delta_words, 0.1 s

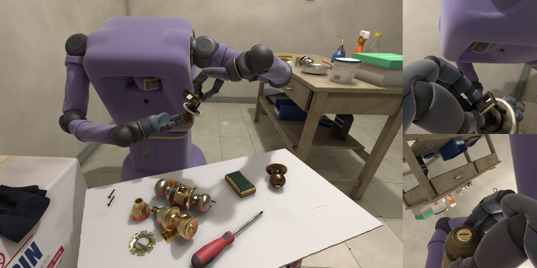R -55 292 623, 92 -36 -17, 24 16 96, 39, tips 17 12 106, 26 67 107, 7 67 107. L 4 204 625, -50 86 -4, 73 40 -56, 8, tips 17 -29 105, 26 -53 106, 7 -53 106. Camera 461, 1 48 87, 100 -1 0

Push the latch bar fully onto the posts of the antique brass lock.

R right 0 tipaway 0 close 15t507546480i500468486m500481495 L right 1 tipnear 1 cw 1 tipleft 1 close 8t506461475i500529481m500516492
